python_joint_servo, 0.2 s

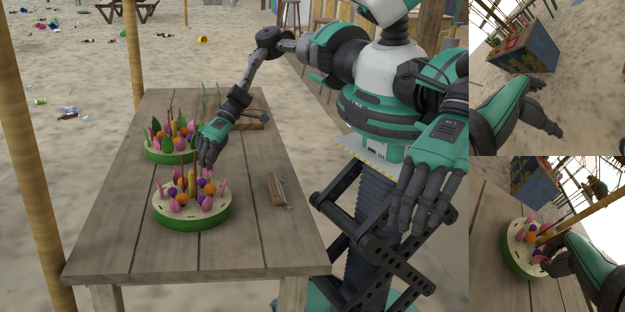R joints 92 85 -108 132 36 -30 35, 449 -216 70, 31 -2 -95, 76 61 23, 5, tips 15 37 124, 23 57 126, 6 57 125, -10 42 59, -22 41 54. L joints 83 113 -52 136 86 -78 47, 349 400 281, -1 0 -100, -94 -34 0, 96, tips 15 12 123, 21 -106 124, 4 -106 125, -13 -107 122, -28 -104 102. Torso joints 258. Base. Camera 800 743 612, -37 -81 -45, -91 41 0
right.servo_j([1.604, 1.475, -1.890, 2.309, 0.622, -0.530, 0.604])
right.gripper.move(0.005)
right.move_thumb(0.015, 0.037, 0.124)
right.move_index(0.023, 0.057, 0.126)
right.move_middle(0.006, 0.057, 0.125)
right.move_ring(-0.010, 0.042, 0.059)
right.move_little(-0.022, 0.041, 0.054)
left.servo_j([1.447, 1.978, -0.900, 2.374, 1.501, -1.370, 0.817])
left.gripper.move(0.096)
left.move_thumb(0.015, 0.012, 0.123)
left.move_index(0.021, -0.106, 0.124)
left.move_middle(0.004, -0.106, 0.125)
left.move_ring(-0.013, -0.107, 0.122)
left.move_little(-0.028, -0.104, 0.102)
torso.move(0.258)
base.move(0.000, 0.000, 0.000)

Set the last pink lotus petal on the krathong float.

right.servo_j([1.595, 1.461, -1.891, 2.292, 0.609, -0.522, 0.614])
right.gripper.move(0.000)
right.move_thumb(0.016, 0.042, 0.123)
right.move_index(0.023, 0.054, 0.125)
right.move_middle(0.006, 0.056, 0.124)
right.move_ring(-0.010, 0.041, 0.060)
right.move_little(-0.021, 0.041, 0.054)
